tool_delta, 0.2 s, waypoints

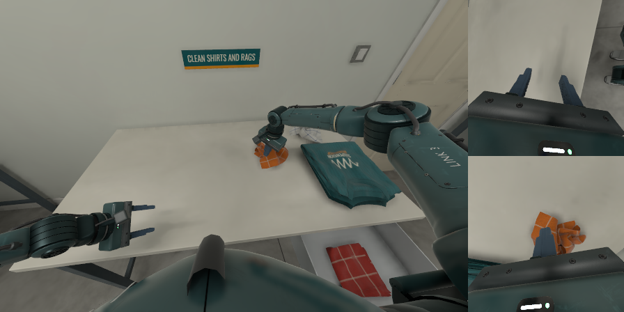R 150 479 534, -4 98 17, -71 -15 69, 0. L -266 479 225, 41 75 51, 10 52 -85, 56. Base. Head -7 43. Camera 1380, 0 68 73, 100 0 0

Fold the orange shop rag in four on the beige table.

R493501503501499498500 L496503497500501501500 B500500500 E499500
